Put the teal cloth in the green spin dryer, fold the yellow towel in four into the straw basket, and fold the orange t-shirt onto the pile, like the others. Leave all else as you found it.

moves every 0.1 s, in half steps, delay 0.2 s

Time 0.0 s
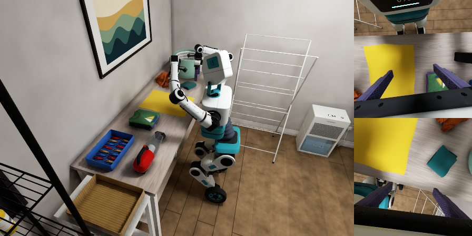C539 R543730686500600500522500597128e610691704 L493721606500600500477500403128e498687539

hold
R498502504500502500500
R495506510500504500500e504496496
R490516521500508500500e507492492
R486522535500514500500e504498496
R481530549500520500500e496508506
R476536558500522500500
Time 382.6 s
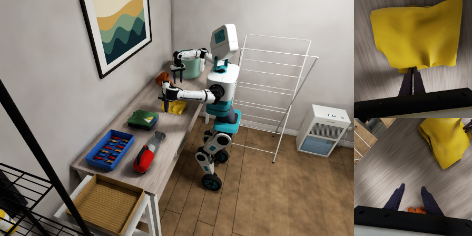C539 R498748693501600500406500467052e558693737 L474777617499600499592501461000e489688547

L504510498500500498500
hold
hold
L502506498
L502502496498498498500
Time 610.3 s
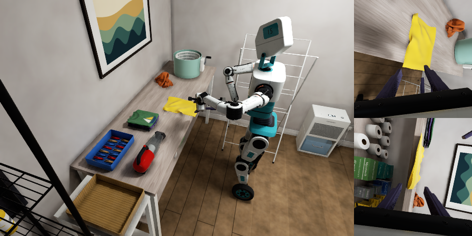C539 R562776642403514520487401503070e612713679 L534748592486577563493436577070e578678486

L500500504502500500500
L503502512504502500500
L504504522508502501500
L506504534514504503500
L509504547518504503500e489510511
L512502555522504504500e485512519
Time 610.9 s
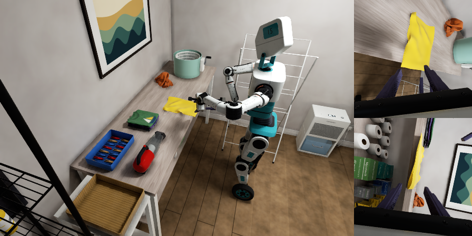C539 R562776642403514520487401503070e612713679 L535748595487574566494433574070e577680487

L514502563524504504500
L515502567528502506500
L515500569532500506500
L515498569534496506500
L511496567536492506500
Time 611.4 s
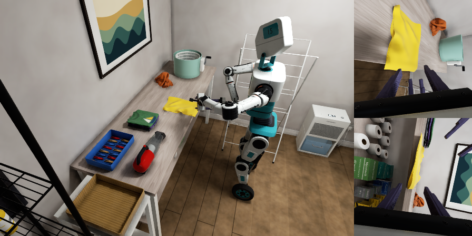C539 R562776642403514520487401503070e612713679 L539749614486554583500416555070e573686492

L512496561538488507500e486548527
L508496553538484507500e490556525
L503498540536478506500e492558530
L498500528532472504500e496560530
L495508514530468502500e502566526
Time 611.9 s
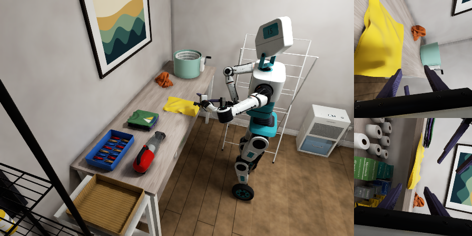C539 R562776642403514520487401503070e612713679 L541748629475526593500404527070e569699500

L492514499526464502500e506566526
L491520485520460501500e512568525
L492528471516456501500e516568523
L495536460512456499500
L499542450506456496500
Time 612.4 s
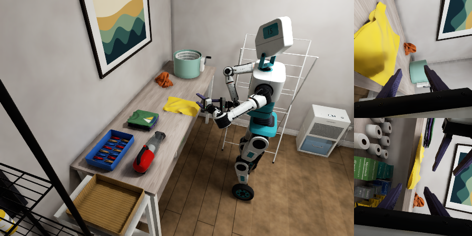C539 R562776642403514520487401503070e612713679 L540751629445504583497400503070e572716507

L504544444502456496500
L510548441498458496500
L514548439494460494500
L516544439492464493500
L520540445492468493500
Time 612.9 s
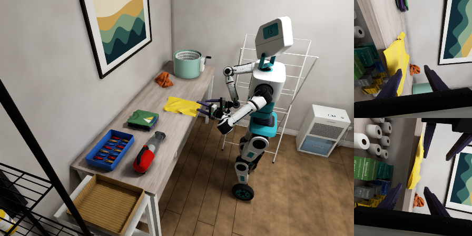C539 R562776642403514520487401503070e612713679 L541764615417504556494400499070e579732511

L521536451492472493500
L519528459494478494500
L516522467494484496500
L512514479496490498500
L507506490498494498500
